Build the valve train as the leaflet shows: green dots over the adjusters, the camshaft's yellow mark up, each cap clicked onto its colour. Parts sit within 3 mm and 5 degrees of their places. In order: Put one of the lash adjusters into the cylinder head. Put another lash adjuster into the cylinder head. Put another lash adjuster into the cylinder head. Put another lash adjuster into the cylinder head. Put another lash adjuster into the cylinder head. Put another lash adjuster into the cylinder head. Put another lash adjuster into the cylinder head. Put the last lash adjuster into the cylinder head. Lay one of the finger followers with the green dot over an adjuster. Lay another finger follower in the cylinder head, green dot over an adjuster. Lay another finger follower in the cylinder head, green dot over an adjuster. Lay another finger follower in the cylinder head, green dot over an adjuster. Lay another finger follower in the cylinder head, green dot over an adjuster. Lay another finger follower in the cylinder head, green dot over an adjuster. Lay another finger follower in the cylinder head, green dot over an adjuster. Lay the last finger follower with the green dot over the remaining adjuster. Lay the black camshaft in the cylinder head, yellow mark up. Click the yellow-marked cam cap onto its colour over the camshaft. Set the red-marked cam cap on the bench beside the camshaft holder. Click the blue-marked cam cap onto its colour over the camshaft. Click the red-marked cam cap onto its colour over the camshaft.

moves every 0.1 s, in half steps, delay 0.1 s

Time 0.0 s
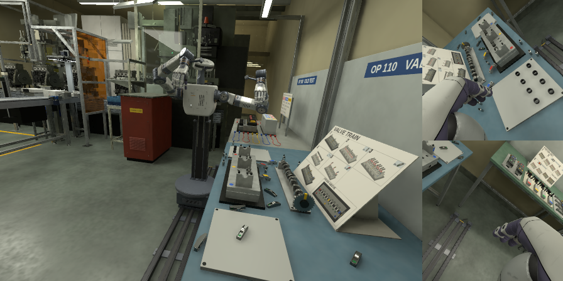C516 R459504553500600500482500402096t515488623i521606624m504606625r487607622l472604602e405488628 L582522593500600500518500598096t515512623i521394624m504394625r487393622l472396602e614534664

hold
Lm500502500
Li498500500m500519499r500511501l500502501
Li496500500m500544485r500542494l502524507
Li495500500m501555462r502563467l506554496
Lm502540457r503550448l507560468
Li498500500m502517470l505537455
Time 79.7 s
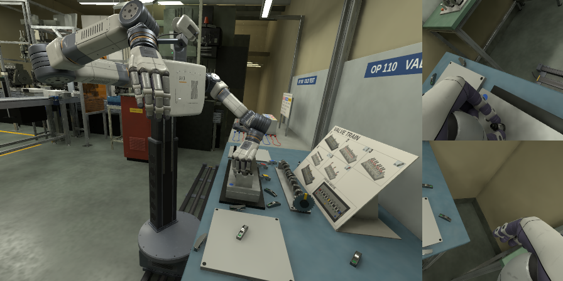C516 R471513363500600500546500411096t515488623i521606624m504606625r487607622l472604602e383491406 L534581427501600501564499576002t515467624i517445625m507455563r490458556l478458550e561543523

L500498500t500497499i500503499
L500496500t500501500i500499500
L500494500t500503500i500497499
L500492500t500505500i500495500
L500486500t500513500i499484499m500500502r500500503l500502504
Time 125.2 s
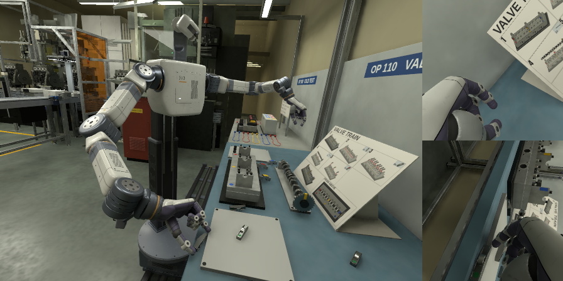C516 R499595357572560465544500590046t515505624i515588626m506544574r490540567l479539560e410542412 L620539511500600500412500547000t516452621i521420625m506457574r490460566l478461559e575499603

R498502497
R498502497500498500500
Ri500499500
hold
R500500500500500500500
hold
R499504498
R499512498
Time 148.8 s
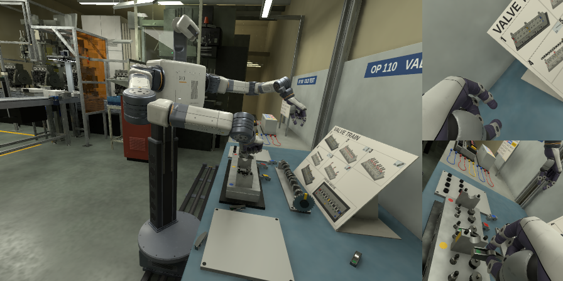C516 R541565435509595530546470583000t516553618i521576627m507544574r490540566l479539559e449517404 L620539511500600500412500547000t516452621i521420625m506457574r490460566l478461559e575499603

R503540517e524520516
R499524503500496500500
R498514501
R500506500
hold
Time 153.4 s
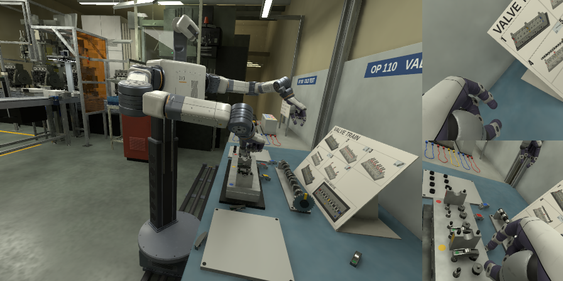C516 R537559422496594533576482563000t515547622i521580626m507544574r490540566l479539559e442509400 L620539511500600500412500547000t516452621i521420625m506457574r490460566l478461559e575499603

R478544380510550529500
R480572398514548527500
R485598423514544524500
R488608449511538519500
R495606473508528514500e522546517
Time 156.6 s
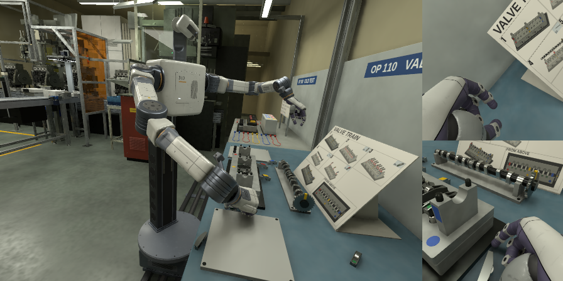C516 R531595395493584555599497516045t515505624i516588625m507544574r490540566l479539559e454527410 L619539512500600500412500547000t516452621i521420625m506457574r490460566l478461559e575499603

hold
hold
Rt498506500i500493500
hold
Ri500493500
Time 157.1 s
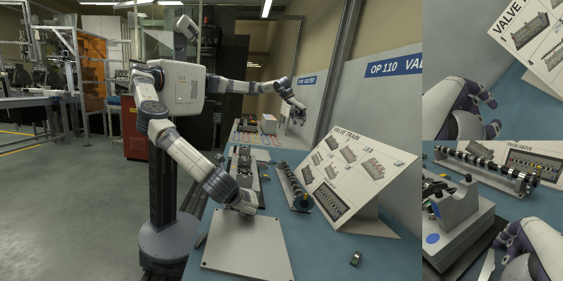C516 R531596396491584554599500517045t516505624i515587625m507544574r490540566l479539559e454527410 L620539511500600500412500547000t516452621i521420625m506457574r490460566l478461559e575499603

Rt498505500i500494500
hold
Rt499505500i500495500
Ri500495500
Rt498500500i500500501
Rt498505500i500495500
Rt499511499i501490499m500500497r500500497l500500498
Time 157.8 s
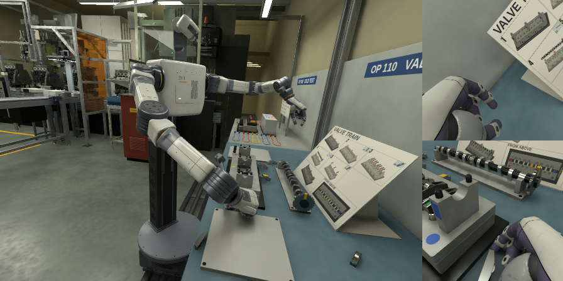C516 R531596396492584554599499517037t516509624i515578625m507544574r490540566l479539559e454527410 L620539511500600500412500547000t516452621i521420625m506457574r490460566l478461559e575499603

Rt499516499i501486498l501500497
Rm500500497r500500497
R500500500t499517499i501485498m500500497r500500497l501501498
R498492501m500500497r500500497l500500498
R498484501495500499500t500516498m500500497r500500497l500500498
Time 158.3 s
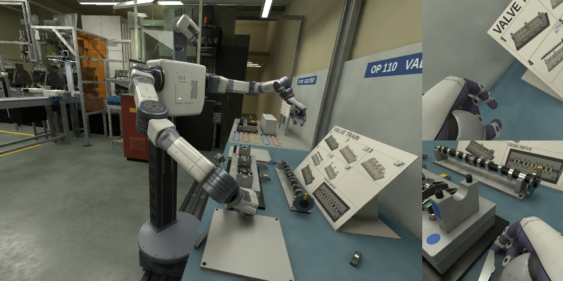C516 R531596396491584554599500517034t516511625i515578625m507544569r490540561l479540555e453527410 L620539511500600500412500547000t516452621i521420625m506457574r490460566l478461559e575499603

R499478498486498496500m500500497r500500497l500500498
R499474498474496495500
R499474498464496494500i502484497m500500497r500501498l500501498e440454466
R498474497455496491500
R496476493447494489500
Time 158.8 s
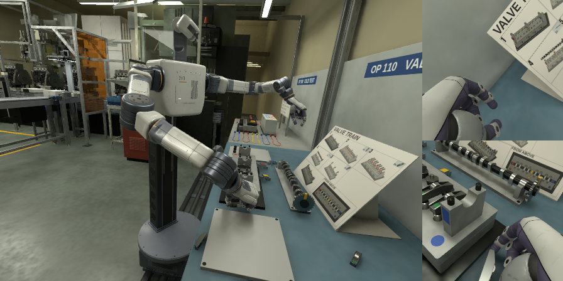C516 R531591395494594534598500519034t515511624i515577625m507544565r491541558l479541552e441519402 L620539511500600500412500547000t516452621i521420625m506457574r490460566l478461559e575499603

R495480491442494488500m500501498r499501499l500501499
R494484490438494485500
R494488490440494484500e465440484
R496492489441492486500t502516499r500501499e484434489
R496496489445492486500e498438492
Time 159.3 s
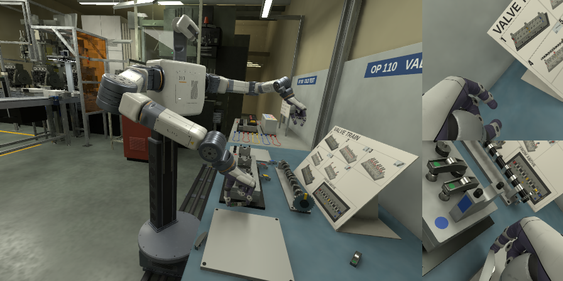C516 R530588390504599485597500524035t516511624i515577625m507545563r490542556l478542551e432505398 L620539511500600500412500547000t516452621i521420625m506457574r490460566l478461559e575499603

R495500491452492486500e492466495
R494502494458494488500e476512498
R495502491458494488500e458564504
R495502484450496486500
R492504479443494482500
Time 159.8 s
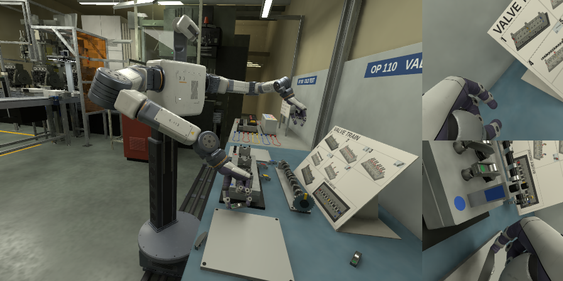C516 R529587388514588454596500529035t517511625i515577625m507545563r490542556l478542551e428505397 L620539511500600500412500547000t516452621i521420625m506457574r490460566l478461559e575499603

R494504478439494480500
R494506478445494481500
R495510480450496483500
R496512481461496486500
R497516490474496492500
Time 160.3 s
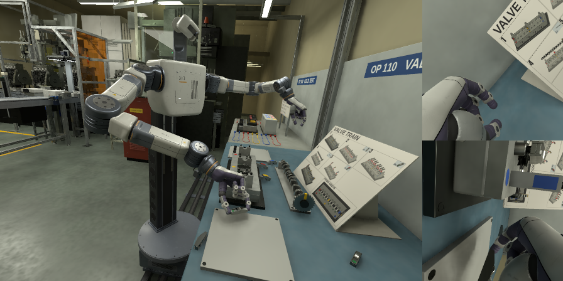C516 R528588381527558423594500533035t517511625i515577625m507545563r490542556l478542551e418525402 L620539511500600500412500547000t516452621i521420625m506457574r490460566l478461559e575499603

R499516494486498496500
R500514500
R501508502
R500504500499500498500
hold
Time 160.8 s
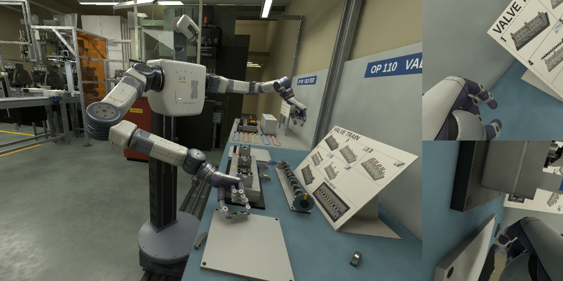C516 R528591380529550419594500534035t517511625i515577625m507545563r490542556l478542551e416532405 L620539511500600500412500547000t516452621i521420625m506457574r490460566l478461559e575499603

hold
hold
R502506503498498501500
R502512508496498500500
R502518508
R499516503
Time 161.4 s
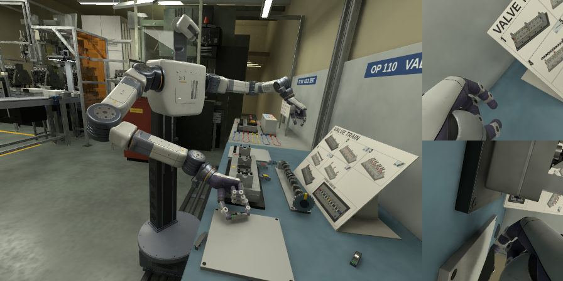C516 R528592381530549418594501535035t517511625i515577625m507545563r490542556l478542551e417533406 L620539511500600500412500547000t516452621i521420625m506457574r490460566l478461559e575499603

R500512500
R500508500
R501506502
R500504500
hold
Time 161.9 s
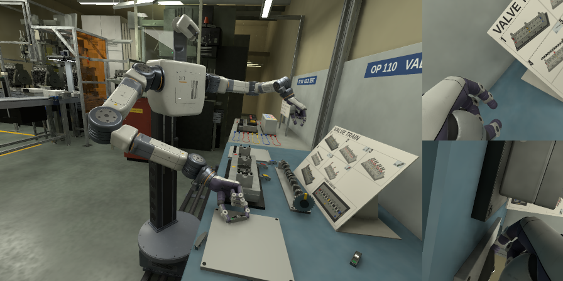C516 R528595381530548418594501535035t516511625i515577625m507545563r490542556l478542551e417535407 L620539511500600500412500547000t516452621i521420625m506457574r490460566l478461559e575499603

hold
R500502500
hold
R500504500
hold
hold
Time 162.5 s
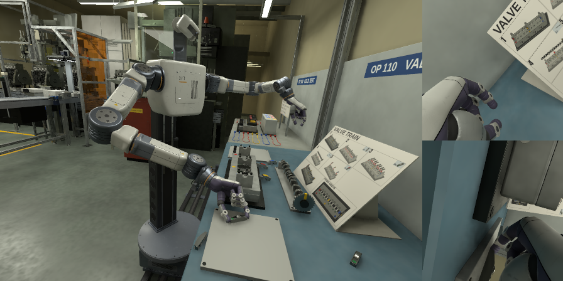C516 R528595381530548418594501535035t515511625i515577625m507545563r490542556l478542551e417535407 L620539511500600500412500547000t516452621i521420625m506457574r490460566l478461559e575499603

hold
Rt501508499i500493499
Rt501500500i500500501
Rt500498500i500502500
Rt501496500i501503500
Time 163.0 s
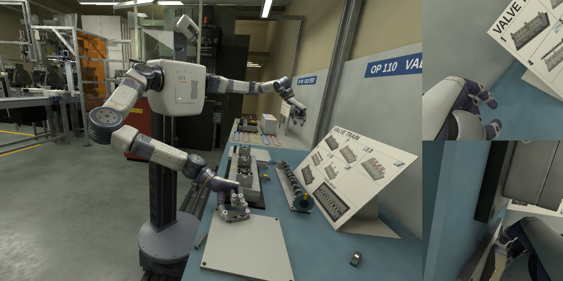C516 R529595381530548418594501535037t515510624i514579626m507545563r490542556l478542551e417535407 L620539511500600500412500547000t516452621i521420625m506457574r490460566l478461559e575499603

Rt501492500i501510500m500499503r500499502l500499501
Rt501492500i501511500m500499506r500497503l500498504
Rt501493500i501511500r500499506l500499503
Ri501507499m500500506r500499504l501499506
R502498499t501502500i501498500m499500506r500500506l501499505
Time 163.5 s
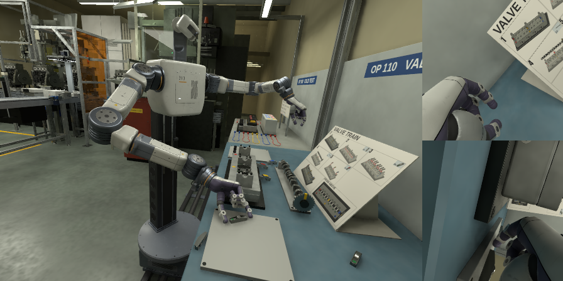C516 R528595381530548418594500535052t515500624i515591625m507544569r490540561l478540556e417535407 L620539511500600500412500547000t516452621i521420625m506457574r490460566l478461559e575499603

R500490500t501510500i501490500m500500503r500500503l501499503
R499480498t501516500i501484500m500500498r500501499l500501498
R499468498t500516500i500486500r500500497l501500497e499474487
R502466499t499496500i499507500m500500503r500500502l500500502
R503470501m500500504r500500502l500500502
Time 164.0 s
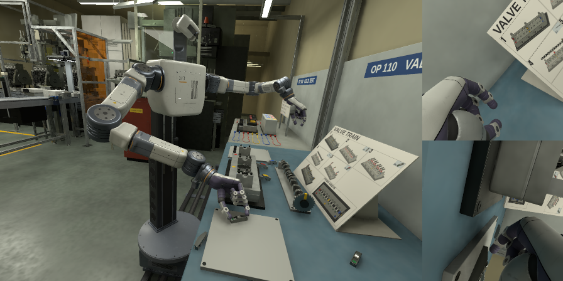C516 R528591381530548418594501535028t515516625i516576625m506544570r490540562l479539556e416533406 L620539511500600500412500547000t516452621i521420625m506457574r490460566l478461559e575499603

R500482500r500500502l500500502
Rr500500502l500500501
hold
Rr500500501
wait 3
R500498500
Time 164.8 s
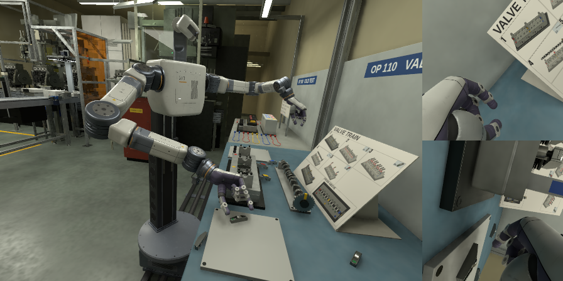C516 R528588381530548418594501535045t515505625i515588625m506544574r490540566l478539560e416530404 L620539511500600500412500547000t516452621i521420625m506457574r490460566l478461559e575499603

hold
hold
hold
R502486499
R502472499
R500450500
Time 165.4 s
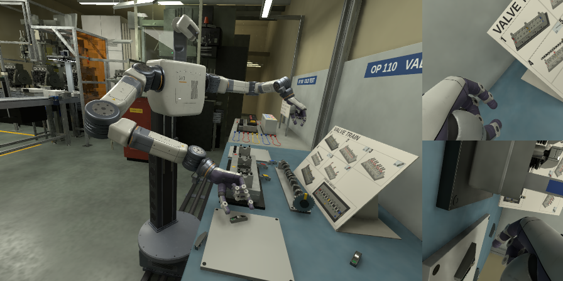C516 R529586381530548418594501535045t515505625i515588625m506544574r490540566l478539560e416530404 L620539511500600500412500547000t516452621i521420625m506457574r490460566l478461559e575499603

R498434501
R499410498
R500394500
R500384500e491428480
R501386502e492426482
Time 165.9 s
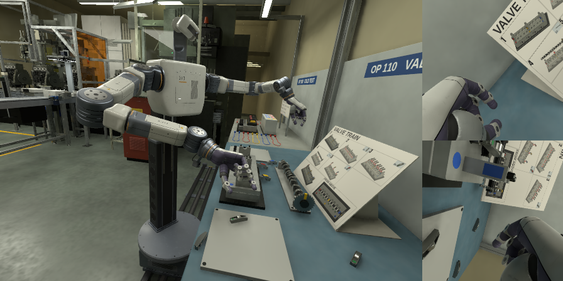C516 R529564381530548418594501535045t515505625i515588625m506544574r490540566l478539560e413517400 L620539511500600500412500547000t516452621i521420625m506457574r490460566l478461559e575499603

R500404500e495438487
R500426500e496460493
R501448497e495472496
R502460499
R501478502
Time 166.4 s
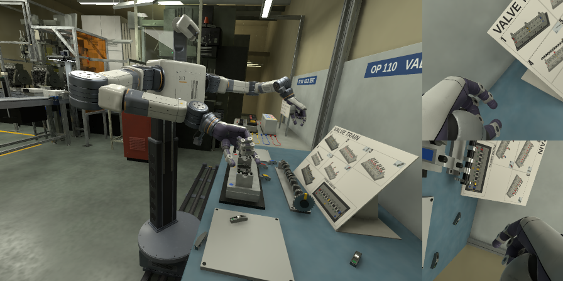C516 R529547381530548418594501535045t515505625i515588625m506544574r490540566l478539560e412506398 L620539511500600500412500547000t516452621i521420625m506457574r490460566l478461559e575499603

hold
hold
R501500497
hold
B502497504
B508488515
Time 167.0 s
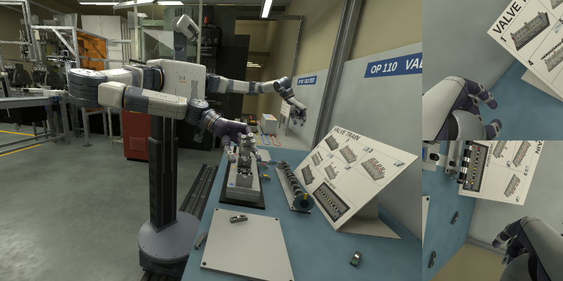C516 R529546381530548418594501535045t515505625i515588625m506544574r490540566l478539560e412506398 L620539511500600500412500547000t516452621i521420625m506457574r490460566l478461559e575499603

R500500500 B517475532
B525463548
B530454559
B531448565
B528446564
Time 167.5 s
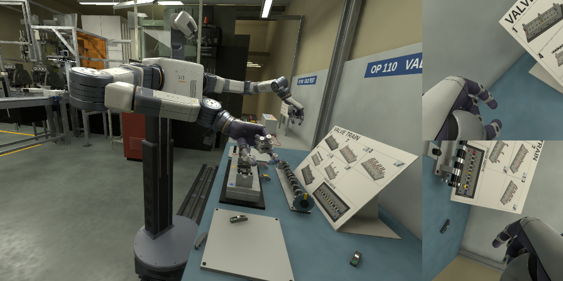C516 R547546375542548423588501548045t515505625i515588625m506544574r490540566l478539560e432506371 L618539517500600500406500533000t516452621i521420625m506457574r490460566l478461559e558499601

B524450559
B518459548
B510472534
B504486517
hold
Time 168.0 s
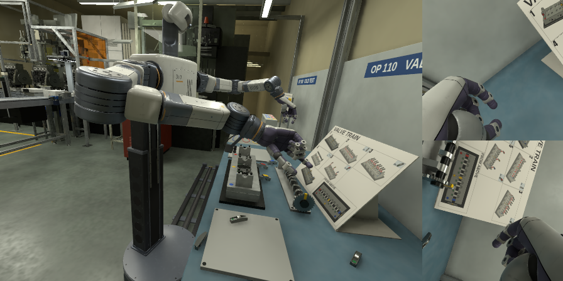C516 R565546371554549432578501563045t515505625i515588625m506544574r490540566l478539560e450506351 L610539523500600500401500516000t516452621i521420625m506457574r490460566l478461559e539499597

hold
hold
hold
hold
hold
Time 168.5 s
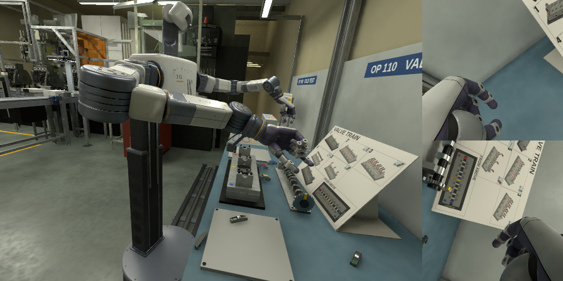C516 R565545372555548431578501563045t515505625i515588625m506544574r490540566l478539560e449506351 L611539525500600500401500516000t516452621i521420625m506457574r490460566l478461559e539499597

hold
hold
hold
hold
R497494499501498502500t500502500i500496500
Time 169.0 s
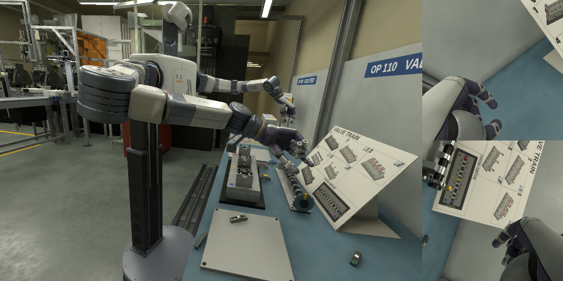C516 R565546372555548432578501563045t515505625i515588625m506544574r490540566l478539560e449506351 L610539524500600500401500516000t516452621i521420625m506457574r490460566l478461559e539499597

R491486501504494502500t500511500i500488500
R476484503509488507500i500488500
R459488506512482512500t500510500i500488500
R444494507515476517500t500509500i500495500
R437500507518472519500t500499500
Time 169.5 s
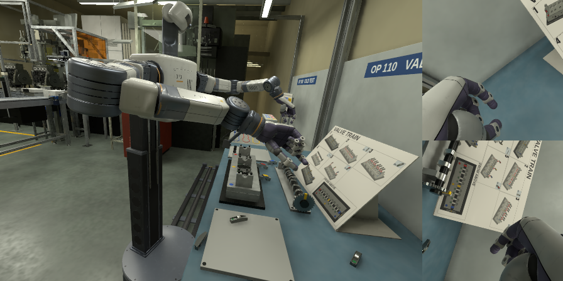C516 R560543373557555439572501569027t515517625i515574625m506544574r490540566l478539560e442499349 L611539524500600500401500516000t516452621i521420625m506457574r490460566l478461559e539499597

R441506507518470519500t501504499i501493499m500500499r500500499l500500499e446440495 Le502500499
R450510506516472519500t500501500i500498500m499500500r499500500l501500500e460438498
R456510505513474518500t501507499i501494499m500500499r500500499l501500499e473450502
R460514503512476521500t500501500i499500500m500500501r500500501l501500500e478472502
R462518502513474522500t500501500i500502500e477498500
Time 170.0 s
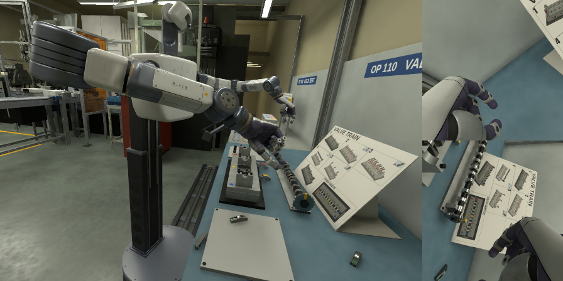C516 R548545375560569458556501583020t515521624i515569625m506543574r490540566l479539559e433489348 L610539524500600500401500516000t516452621i521420625m506457574r490460566l478461559e539498597

R460522503514472524500l500500501
R459528506514468527500
R457538507512462532500
R460548507511456535500
R466556506511454538500
